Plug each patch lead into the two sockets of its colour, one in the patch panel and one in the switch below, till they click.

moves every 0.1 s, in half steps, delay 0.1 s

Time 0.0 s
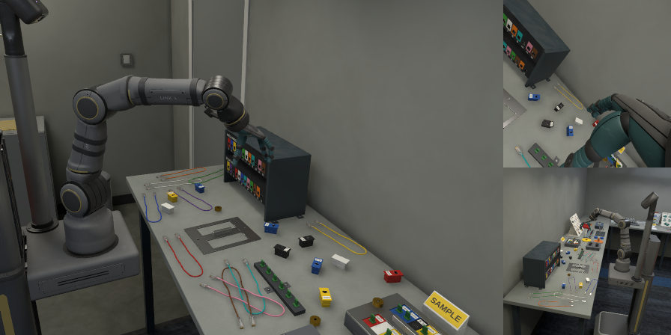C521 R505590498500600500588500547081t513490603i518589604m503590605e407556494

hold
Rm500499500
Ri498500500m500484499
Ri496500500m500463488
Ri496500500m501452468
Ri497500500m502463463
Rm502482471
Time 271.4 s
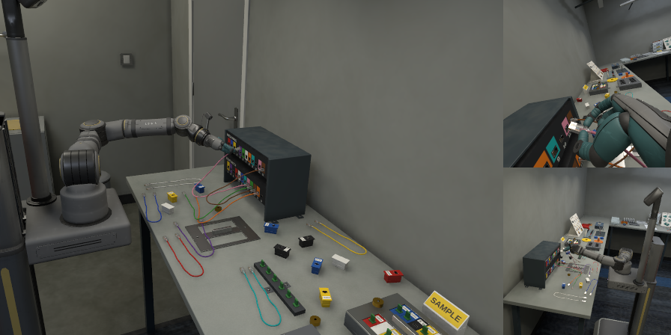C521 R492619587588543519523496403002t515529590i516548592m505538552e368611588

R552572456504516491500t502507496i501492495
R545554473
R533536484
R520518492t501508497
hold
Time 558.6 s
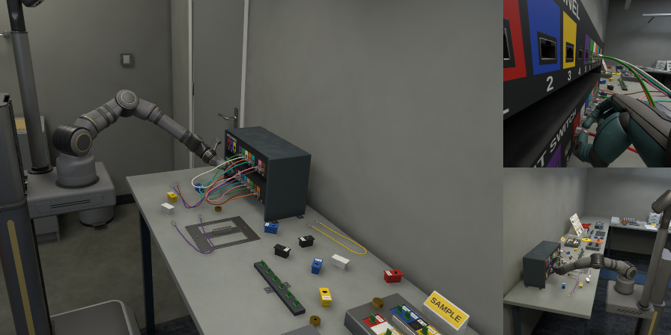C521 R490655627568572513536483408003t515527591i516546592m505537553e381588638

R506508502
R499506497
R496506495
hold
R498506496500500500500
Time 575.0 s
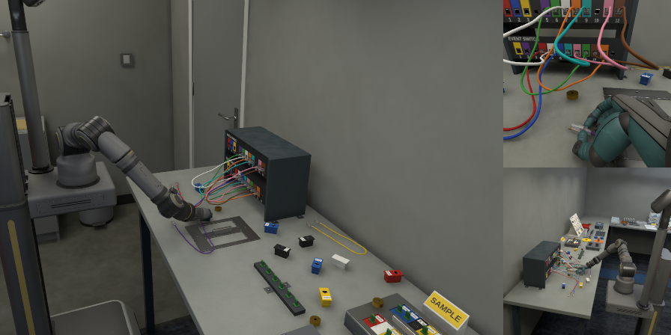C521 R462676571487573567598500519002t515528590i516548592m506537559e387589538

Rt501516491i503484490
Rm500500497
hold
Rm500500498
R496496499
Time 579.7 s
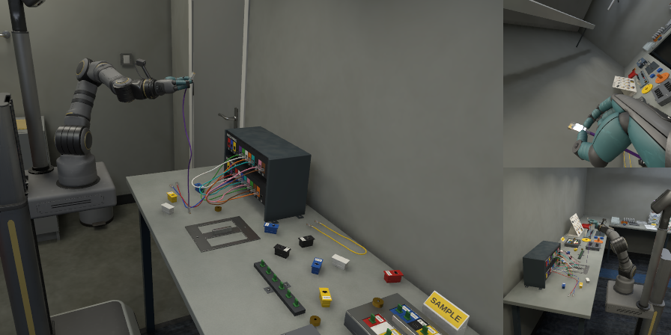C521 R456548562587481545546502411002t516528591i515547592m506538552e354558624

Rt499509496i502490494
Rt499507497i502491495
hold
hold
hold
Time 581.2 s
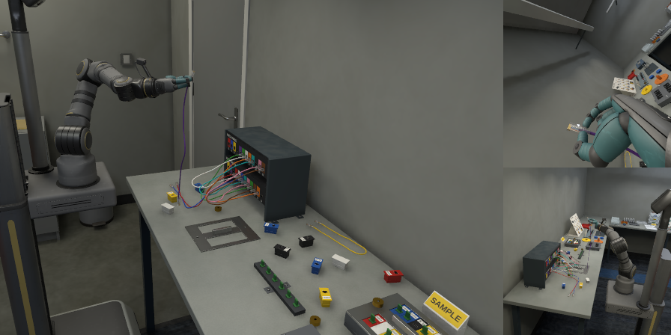C521 R457548562587481545546502411002t515528591i517547593m506538552e354558624

hold
hold
hold
hold
hold
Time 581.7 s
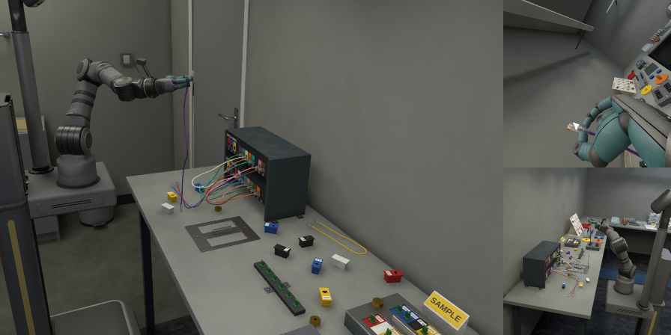C521 R457548562587481545546502411002t515528591i517547593m506538552e354558624

hold
hold
hold
hold
hold
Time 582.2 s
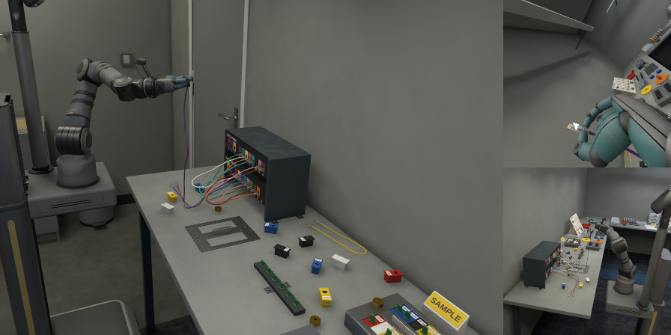C521 R457548562587481545546502411002t515528591i517547593m506538552e354558624

hold
hold
hold
Rt502508497
hold
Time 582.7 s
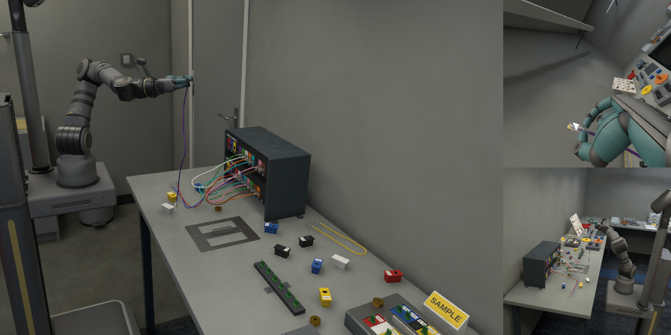C521 R457548562587481545546502411002t515528591i517547593m506538552e354558624

hold
hold
hold
hold
hold
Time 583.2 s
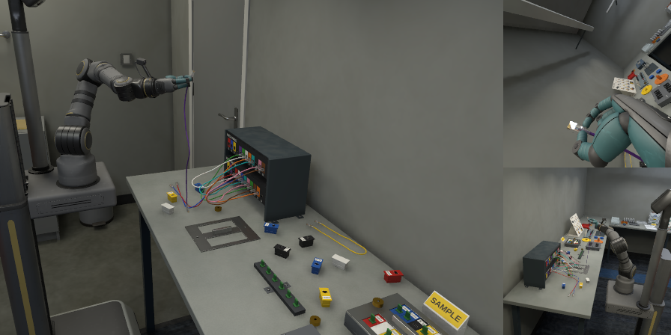C521 R457548562587481545546502411002t516528591i517547593m506538552e354558624

hold
hold
hold
hold
hold
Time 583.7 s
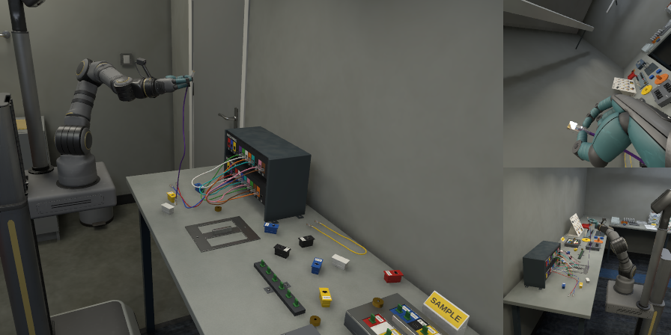C521 R457548562587481545546502411002t516528591i517547593m506538552e354558624

hold
hold
hold
hold
hold
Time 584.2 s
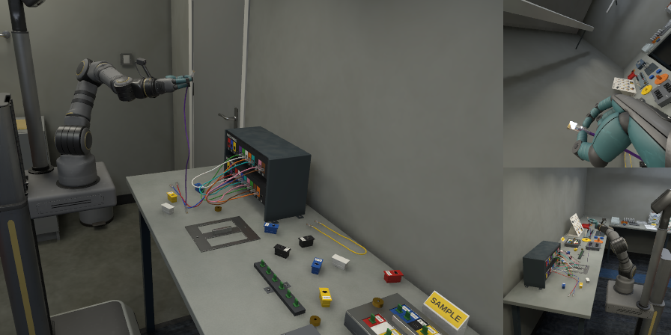C521 R457548562587481545546502411002t516528591i517547593m506538552e354558624

hold
hold
hold
hold
hold
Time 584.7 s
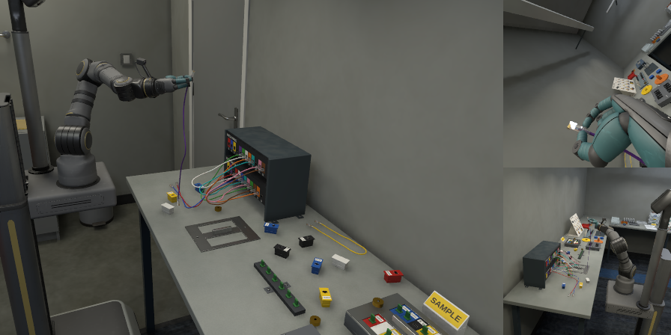C521 R457548562587481545546502411002t516528591i517547593m506538552e354558624

hold
hold
hold
hold
hold
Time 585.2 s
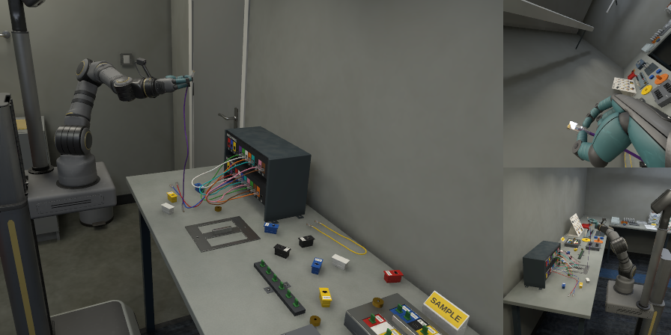C521 R457548562587481545546502411002t516528591i517547593m506538552e354558624

hold
hold
Re491492492
Re481486482
R500496507e471488485
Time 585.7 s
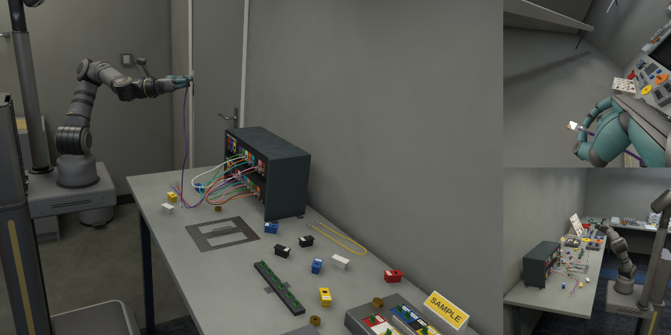C521 R457548562587481545546502411002t516528591i517547593m506538552e353557623

R492488533499504502500e460508512
R485478565499508502500e449530543
R475474590497510501500e435548560
R467474608497510501500e420558559
R461476628497512501500
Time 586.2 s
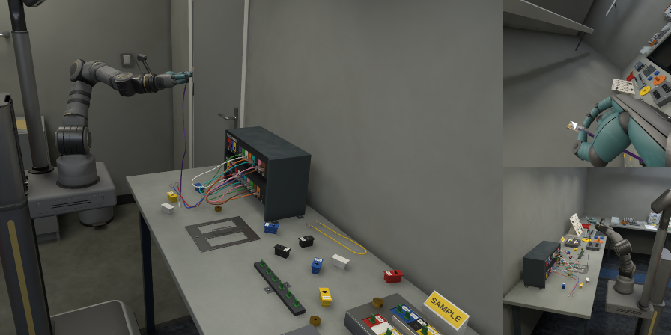C521 R454545572589482542542501409002t516528591i517547593m506538552e342562630

R457478648497512501500
R458482663497514501500
R465488668498512499500
R478498662500512500500
R496506655500510500500
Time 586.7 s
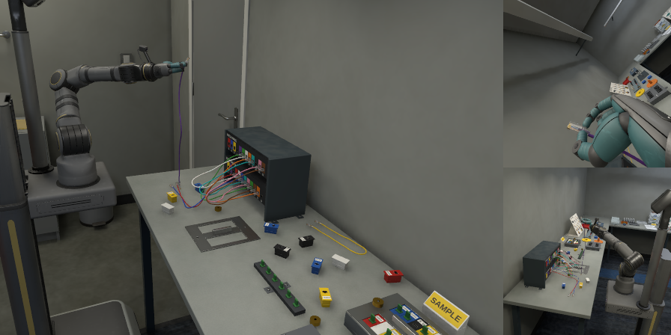C521 R446541602592483534535500406002t516528591i517547593m506538552e319570629

R516514649500510500500e505494496
R532518641500510500500e534498521
R546522624500508500500e552500533
R550522604500506500500e559500534
R547518581500504500500e556502528
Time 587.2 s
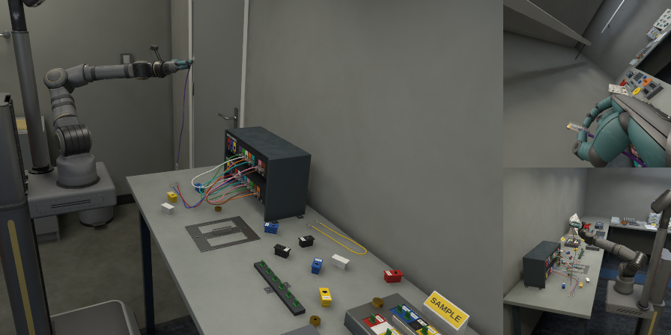C521 R450544631595482527528500404002t516528591i517547593m506538552e325569631

R539522560502504501500e546506524
R526538537e526518525
R515566520
R507596505499496502500
R502618494499492502500
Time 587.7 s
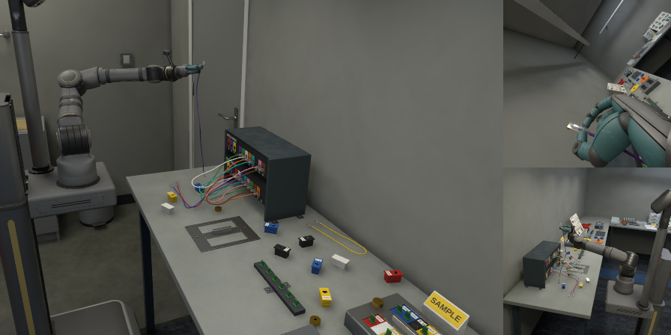C521 R456552642595482525526500403002t516528591i517547593m506538552e330573637

R494630477500486500500t503509496i501490493
R487630462500480500500t503511495i501489492
R481622453501480503500t503512494i502488491e463622536
R481612450498482506500t501515493i503487491e470620526
R483616454498492513500t501516492i503486490e474562506
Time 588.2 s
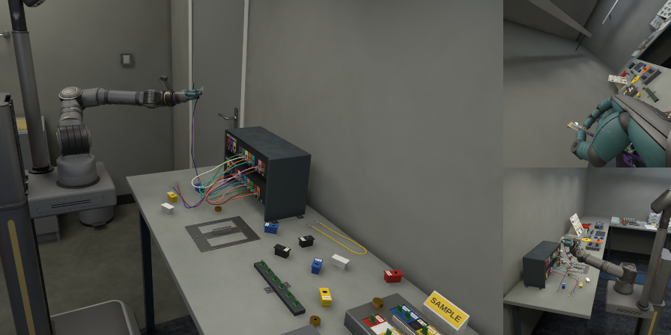C521 R454577637592483536536500407003t518527591i515546592m506538552e323596645

R486624461495504521500e481490489
R490634476494518530500t501513494i503488492e500404471
R495640489492528536500t501515493i503487491e533366467
R497642501492534540500t501516491i503485489
R501642503491538542500t501517491
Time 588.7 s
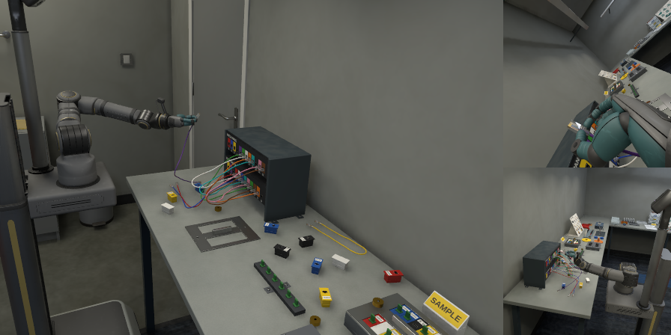C521 R451604631596499529529501404002t517527591i515547592m506538552e325584642

R511636505490534539500
R523630506490528536500i503485489
R540618508493518532500
R554610510495508525500
R565604511497502522500
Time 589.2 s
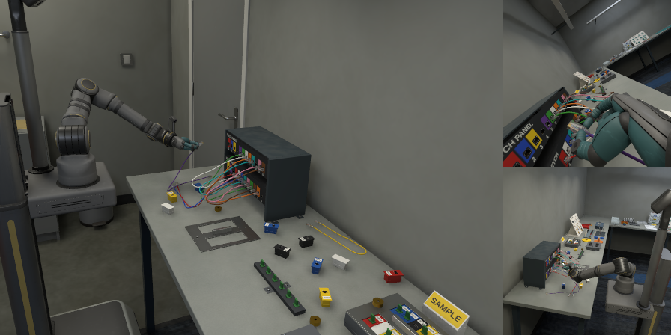C521 R454629632597523510510500401002t517527591i516547592m506538552e340580643

R573604511496500519500
R573600511498498518500
R568594510499498516500
R555574509498498513500
R540554506500498510500
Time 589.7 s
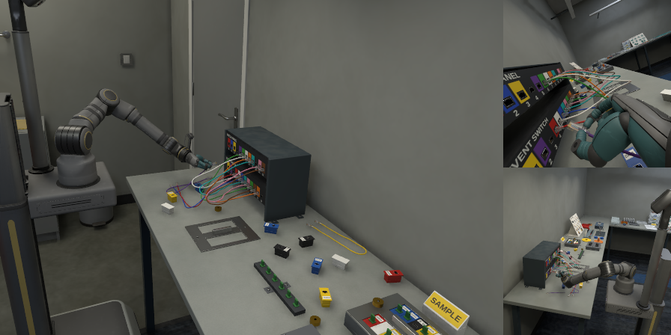C521 R469652635593536508509498400002t517527591i516547592m506538552e361593648

R522530503500498507500
Rt500515491i503486490
Rt500511494i502490493
Rt499508496i501492495
hold
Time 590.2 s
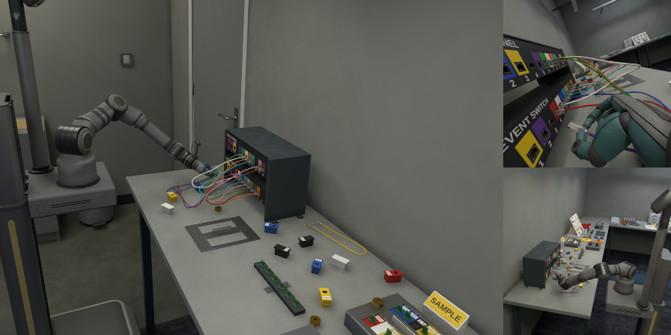C521 R473657635591540508510498401002t517527591i515547592m506538552e365595648

hold
R501500498
hold
R501498498
hold
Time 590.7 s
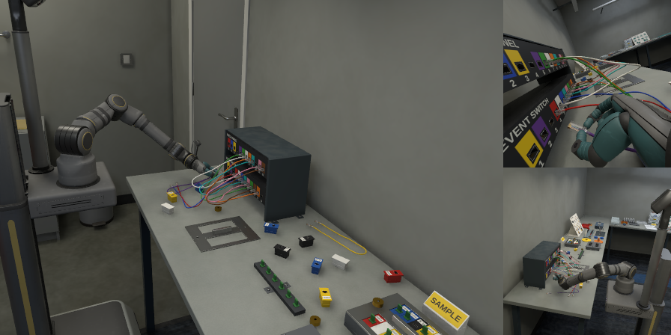C521 R473657635591540509510498401003t517527591i515547592m506538552e365595648

hold
hold
hold
hold
R503500499
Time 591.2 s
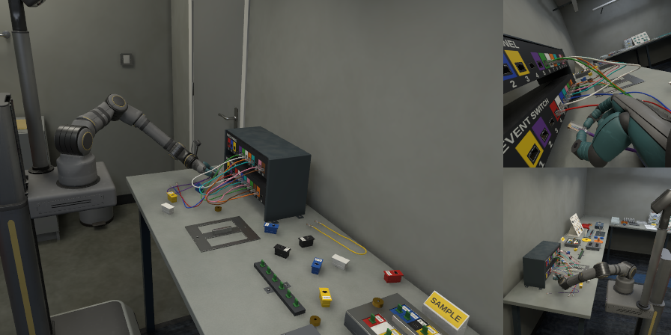C521 R473657635591540509510498401003t517527591i515547592m506538552e364594648

R515500506499498509500
R530498513498498518500
R541498518497498525500
R544496521497496525500
R535496517
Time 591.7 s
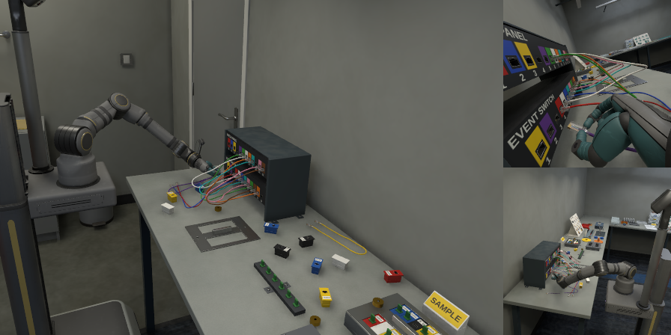C521 R477658638587548509511498401003t517527591i515547592m506538552e372591644

R524496511499498509500
R514498505
R506500502499500504500
R504500498499498512500
R502498497496496524500e513478485
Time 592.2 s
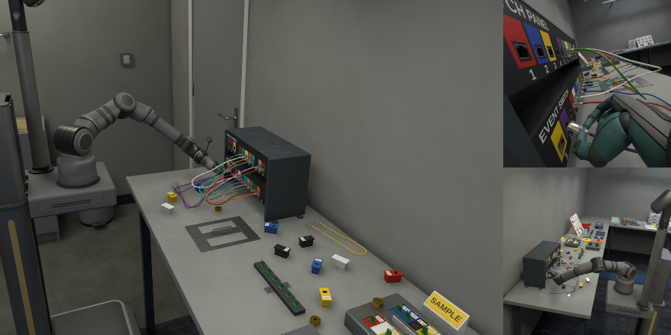C521 R481657640584554509512498401003t517527591i515547592m506538552e375590642

R502496497493496539500e521470476
R501492498492496548500e529470472
R502490501492494543500e526472472
R502490501493490534500e517474475
R503490499494478530500e509472480
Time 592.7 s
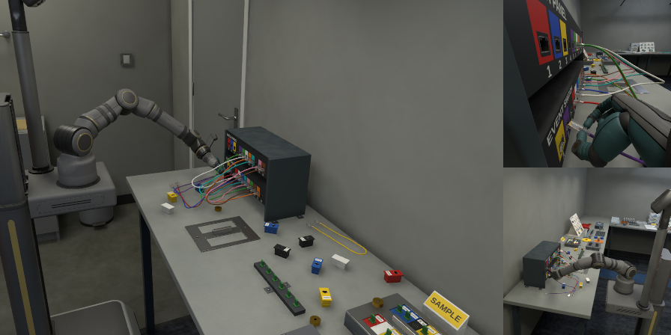C521 R480657639567574508516496401003t516527591i515547592m506538552e380585637

R503490499492470529500e505470479
R503490499498480513500e498482492
R503492502502498497500
R502494501502500494500
R503496499498492503500
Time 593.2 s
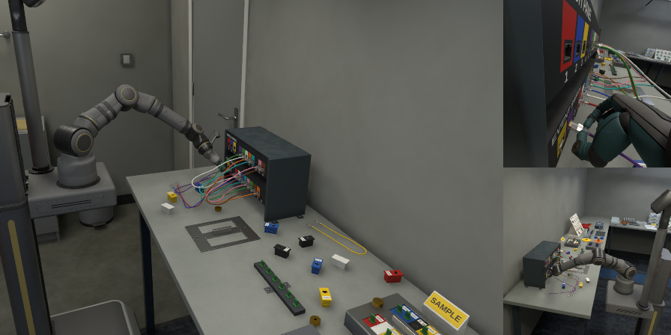C521 R480655640558581513527497404003t516527591i515547592m506538552e380582636

R505496496495480514500t499508496
R506498495492474519500
R505498493494472515500
R503500495496472509500
R505498496499478504500
